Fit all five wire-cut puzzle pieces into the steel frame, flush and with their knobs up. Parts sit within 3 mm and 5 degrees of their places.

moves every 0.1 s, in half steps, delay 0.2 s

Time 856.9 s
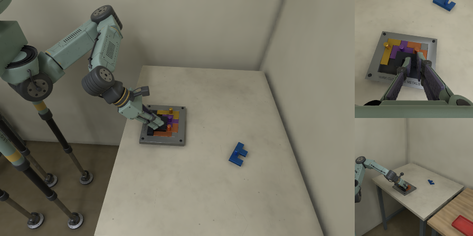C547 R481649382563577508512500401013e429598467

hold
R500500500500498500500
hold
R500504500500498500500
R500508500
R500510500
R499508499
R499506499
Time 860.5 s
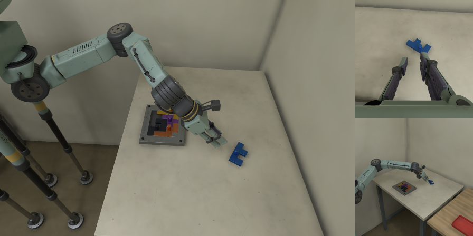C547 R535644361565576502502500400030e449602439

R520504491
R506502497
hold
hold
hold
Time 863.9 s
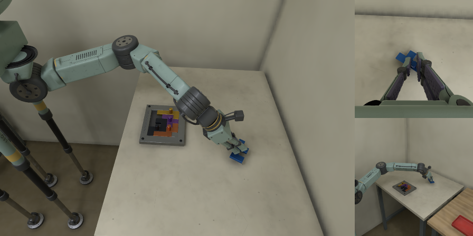C547 R550648358565576501501500400013e455608428

R415470541500484500500e469458553
R398490550500478500500e465466560
R391498551501476501500e465472558
R390502553501478501500e463474553
R391502554500478503500e463478551
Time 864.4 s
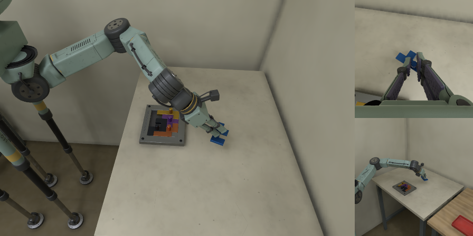C547 R529638367566575509515499401013e448598440

R391502554500476503500e463478545
R388502554500476503500e463478542
R391502551501476501500e464480538
R394502551501478501500e464482535
R397502551501478501500e464484532
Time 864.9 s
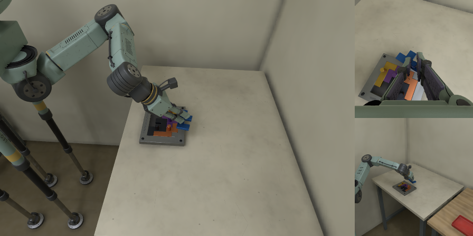C547 R500638381563575522534499406013e438592454

R408502545500480503500e470488526
R430512533500484503500
R457524522501490501500
R480538509501494501500
R494546503
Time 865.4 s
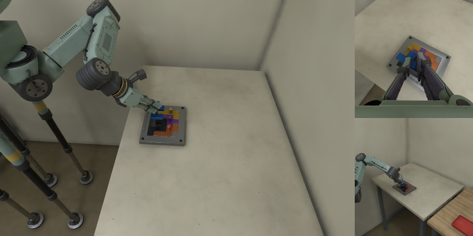C547 R478639392558575531548499413013e429589462

R499542499
R500530500
R499516499
hold
R500500500
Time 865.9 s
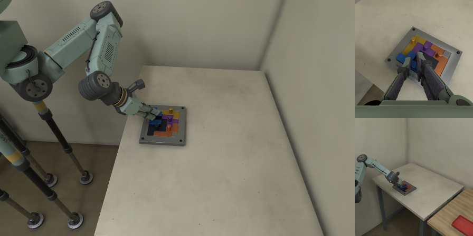C547 R476649393557575533550500413013e431593462

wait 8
R500502500
R500508500
R500510500
R499510501
R499510501
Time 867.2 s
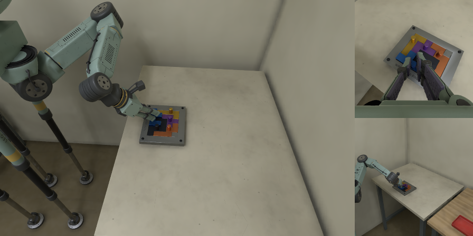C547 R476650393557575533550500413013e431593462

R499508501
R500506500
hold
hold
R500502500500500503517
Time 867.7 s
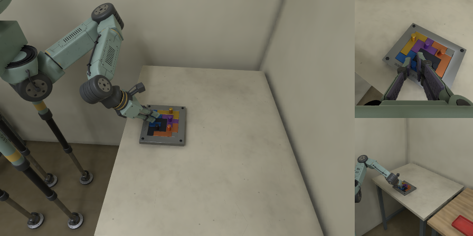C547 R476652393557575533550500413013e432594462

hold
R500502500500500500500
hold
hold
hold
hold
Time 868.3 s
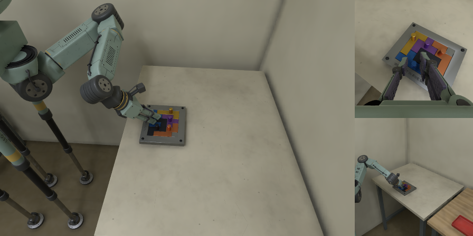C547 R476653393557576533550500413030e432595462

hold
R500488500
R499472499e490482502
R494452497
R486438492
R473426485
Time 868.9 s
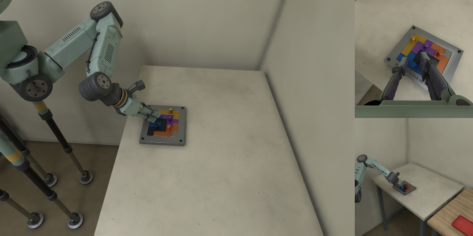C547 R476649393557576533550500413030e431593462

R464422480
R460424476e492458479
R460432476e492458476
R466446481
R477464487
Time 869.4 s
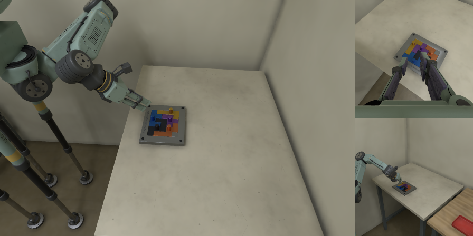C547 R467629388557576532550500413030e428584459

R488484492
hold
R500500500
hold
hold
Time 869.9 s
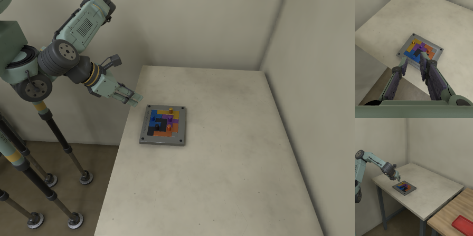C547 R463623386557576533550500413030e428580456

hold
hold
hold
hold
hold
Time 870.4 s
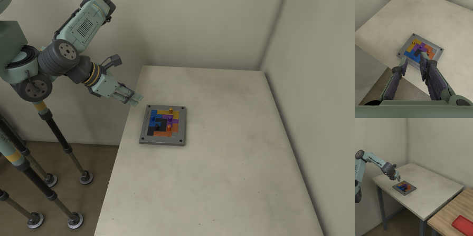C547 R463622386557576533550500413030e428580456

hold
hold
hold
hold
hold
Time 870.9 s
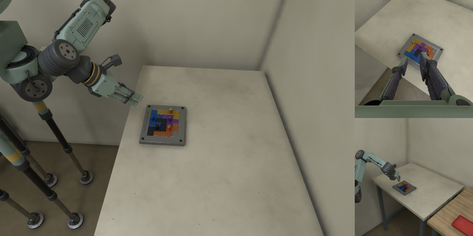C547 R463622386557576533550500413030e428580456

done
